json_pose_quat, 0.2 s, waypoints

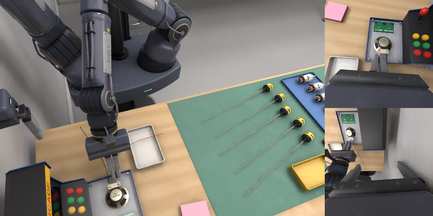R 427 -340 1054, 0 0 -100, 0 -100 0, 108. L 485 -160 836, 59 -4 -81, -8 -100 0, 3. Camera 718 -158 1465, -51 28 -81, 39 92 6
{"right": {"position": [0.427, -0.340, 1.054], "rotation": [0.000, 1.000, 0.001, -0.001], "gripper": 0.108}, "left": {"position": [0.485, -0.160, 0.836], "rotation": [0.011, 0.950, -0.037, 0.310], "gripper": 0.003}}

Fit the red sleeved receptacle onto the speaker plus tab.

{"right": {"position": [0.426, -0.344, 1.054], "rotation": [0.000, 1.000, 0.000, 0.000], "gripper": 0.110}, "left": {"position": [0.488, -0.160, 0.836], "gripper": 0.000}}
